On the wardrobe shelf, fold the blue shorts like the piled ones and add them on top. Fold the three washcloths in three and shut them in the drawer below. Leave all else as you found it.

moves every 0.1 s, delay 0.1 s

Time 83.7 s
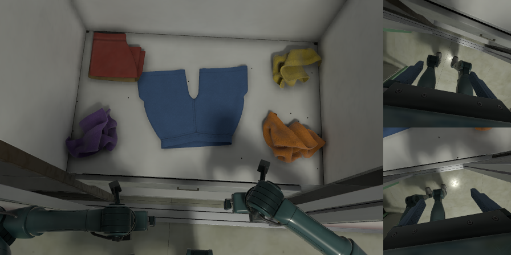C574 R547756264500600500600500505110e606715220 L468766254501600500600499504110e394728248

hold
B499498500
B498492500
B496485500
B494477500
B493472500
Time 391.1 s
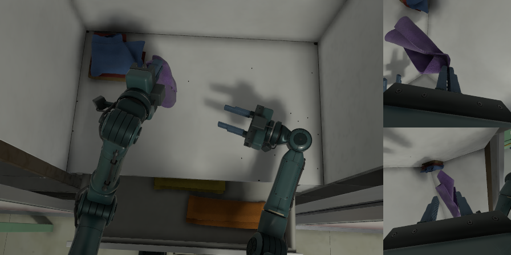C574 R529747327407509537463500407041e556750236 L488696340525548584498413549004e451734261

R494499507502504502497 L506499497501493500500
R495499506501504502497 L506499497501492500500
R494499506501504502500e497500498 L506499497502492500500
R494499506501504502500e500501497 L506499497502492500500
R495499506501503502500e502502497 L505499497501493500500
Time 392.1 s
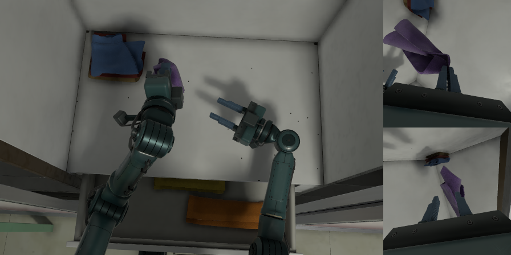C574 R524746333411502546454500411038e559752233 L493696338507546589489412546004e458733262

R497500504501503501500e503501498 L504499498501495500500
R494499505502503502500 L505499498501493500500
R494499506501504502500 L506499498501492500500
R494498507501504503500 L506499497501492500500
R494499507501504503497 L506499497501493500500
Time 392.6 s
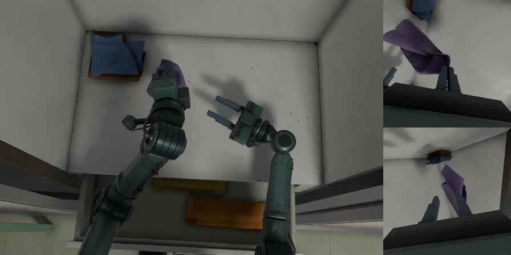C574 R522746335413499550450501413038e561753232 L495696337498545589485412545004e462732262

R494499507502504502497 L506499497501493500500
R494498506502503502500 L506499497501492500500
R494499506501503502500 L505499497501492500500
R493499506501504502500 L506499497501492500500
R495499505501503502500 L504499498501494500500
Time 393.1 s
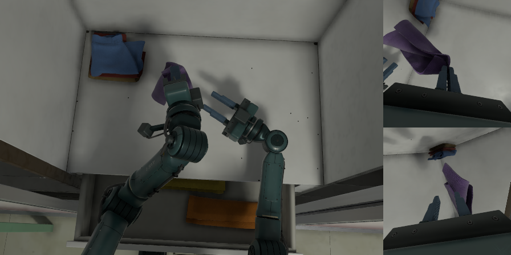C574 R519745338417494555445500417035e557752232 L498695336486544588479411541004e467731262

L502499499
hold
hold
hold
hold
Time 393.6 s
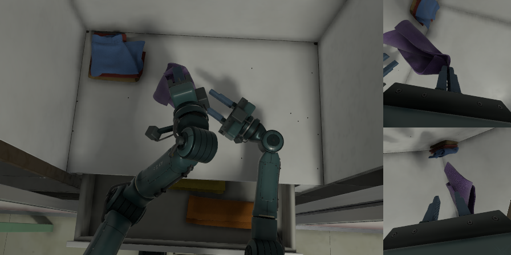C574 R518745339418492557442500418035e555752232 L499695335481544588477411539004e469730262

hold
hold
hold
hold
hold
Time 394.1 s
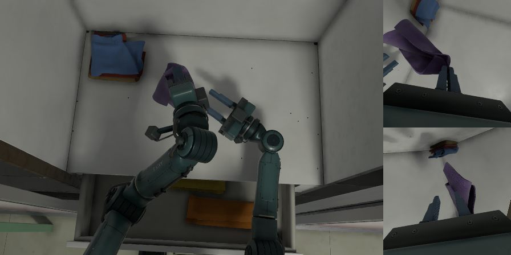C574 R518745339418492557442500418035e555752232 L499695335481544588477411539004e469730262

hold
hold
hold
hold
hold
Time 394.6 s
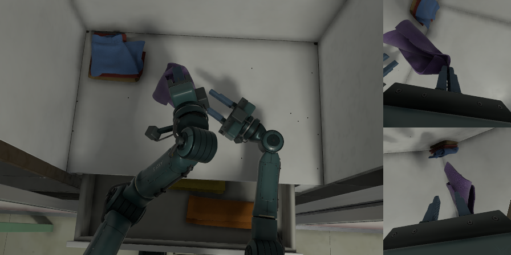C574 R518745339418492557442500418035e555752232 L499695335481544588477411540004e469730262

hold
hold
hold
hold
hold
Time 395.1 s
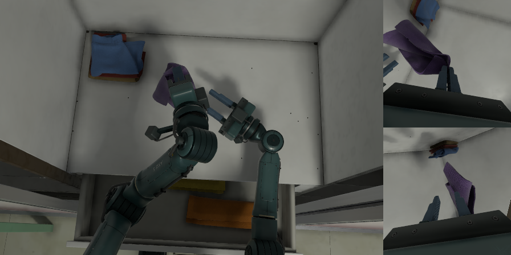C574 R518745339418492557442500418035e555752232 L499695335481544588477411540004e469730262

hold
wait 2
R496498504
R493497507
R492496508
R493496506
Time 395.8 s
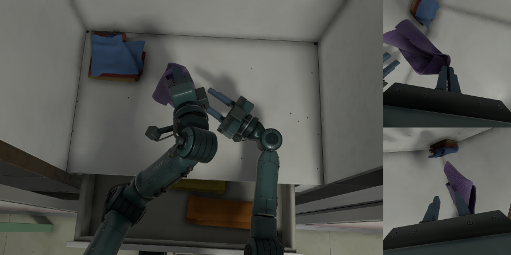C574 R516744341418492557442500418035e554751234 L499695335481544588477411540004e469730262

R493497504
R493498503
R494498502
R494499501
R495499499
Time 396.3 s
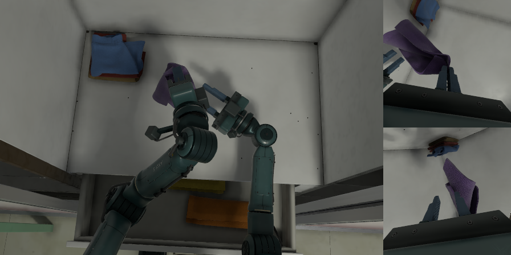C574 R513743343418492557443500418035e553750236 L499695335481544588477411540004e469730262

R495499498
R496500497
R496500497e502502496
R498500498
R500500499
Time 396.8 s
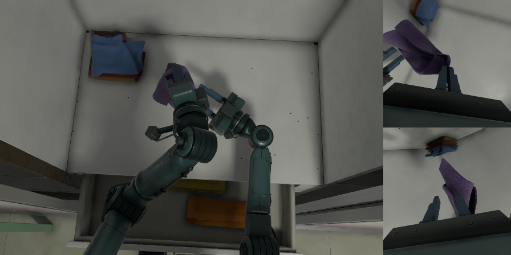C574 R510743342418492557442500418035e552750235 L499695335481544588477411540004e469730262

hold
hold
hold
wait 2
R497499501
R493499503
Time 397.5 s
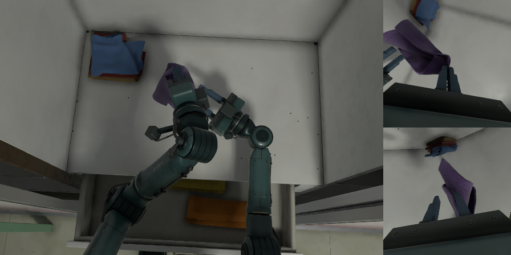C574 R510743342418492557442500418035e553750234 L499695335481544588477411540004e469730262

R491499504
R492499504
R494498504
R494498505
R494499505
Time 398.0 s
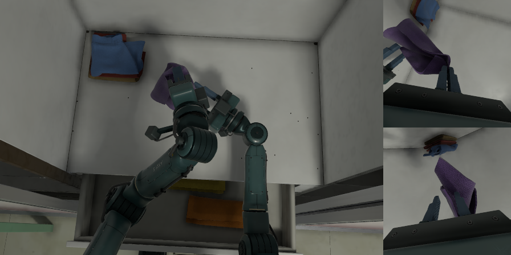C574 R506742344418492557442500418035e551749236 L499695335481544588477411540004e469730262

R495499505
R495499506
R496499506
hold
R499500501
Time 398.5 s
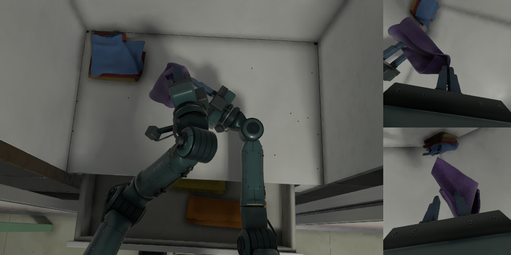C574 R504742347418492557442500418035e550747239 L499695335481544588477411540004e469730262

hold
hold
hold
hold
hold
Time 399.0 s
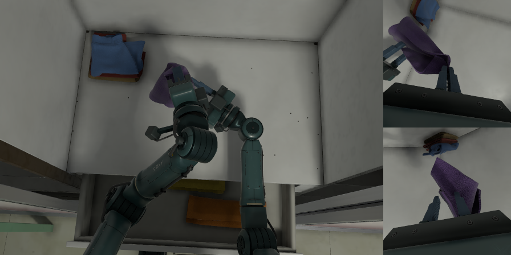C574 R504742347419492557442500418035e550747240 L499695335481544588477411540004e469730262

hold
hold
hold
hold
hold
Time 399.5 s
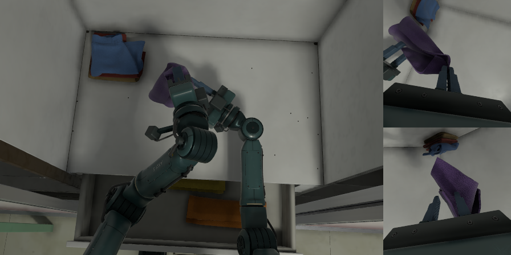C574 R504742347419492557442500418035e550747239 L499695335481544588477411540004e469730262

hold
R500500501500500500489
R499500501500500500480e505500501
R499500502
hold
hold
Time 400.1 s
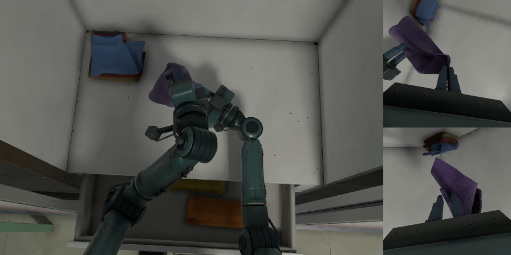C574 R503742347418492557442500418016e551747240 L499695335481544588477411540004e469730262

hold
R500501500500500500492
R500501500500500500492
hold
hold
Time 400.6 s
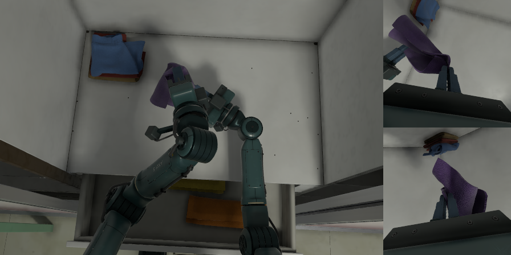C574 R503742348419492557442500418006e551747240 L499695335481544588477411540004e469730262

hold
hold
hold
hold
hold
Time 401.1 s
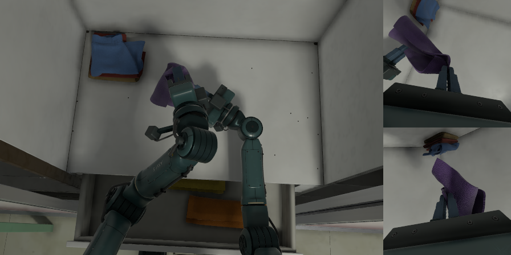C574 R503742348418492557442500418006e551747240 L499695335481544588477411540004e469730262

hold
hold
hold
hold
hold
hold
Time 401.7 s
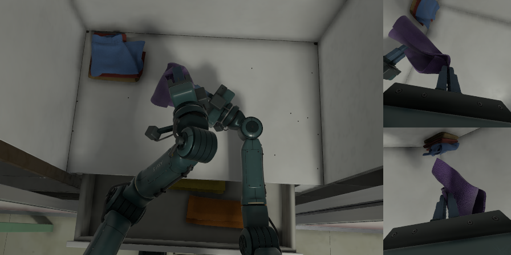C574 R503742348418492557442500418006e551747240 L499695335481544588477411540004e469730262

hold
hold
hold
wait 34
R506499501501501495500 L497501502500502499500
R512498502502501490500 L494502504499505499500
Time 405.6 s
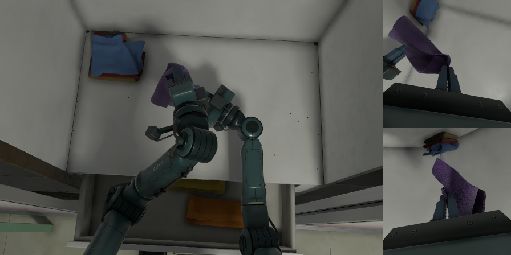C574 R503742348418492557442500418006e551747240 L499695335482544588477411540004e469730262

R515497503502501487500 L493503505498506499500
R514496503502501487500 L494503505498506498500e489502501
R514496503502501488500 L494503505499506498500
R514497503502501488500 L494503505499506498500
R514496503502501488500 L495504505498506499500
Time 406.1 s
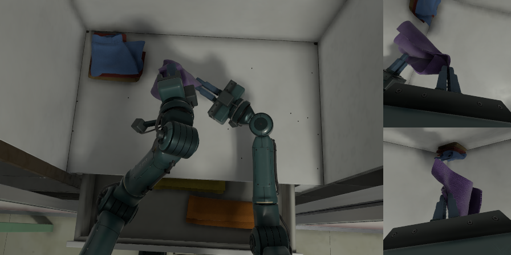C574 R511740349420508559442516420006e558747241 L496696338493546588479413544004e464731262

R514495503502501488500 L495505505498506499500
R513495502503501488500 L495505505498507498500
R512495502503501487500 L495505505498507498500
R513495502502501487500 L495505505498506499500
R512493502502501488500 L495505505498506499500
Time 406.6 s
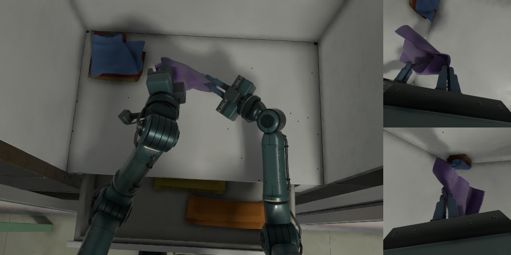C574 R517738350425523562446533422006e564746243 L493699341504549587483415549004e460733261

R513493502502501488500 L496506506498506498500
R512493502502501488500 L495507506498506498500
R512493502502501488500 L496507506498506499500
R511493502502501488500 L497507505498506499500
R511492502502501488500 L497507505498506499500
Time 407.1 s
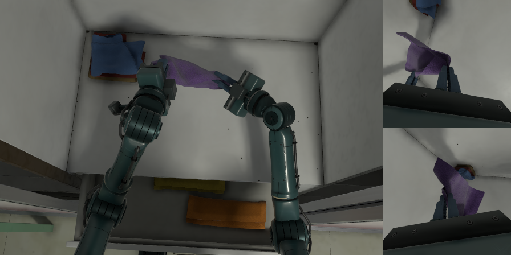C574 R524734351433537564453547425006e570744246 L491702344515552584486417554004e457734261

R511492502502501488500 L497507505498507498500
R510492501502501488500 L497507506498507498500
R510492501502501488500 L497508506498506499500
R510491501502501488500 L498509506498506499500
R509491502502501487500 L499509506499506498500
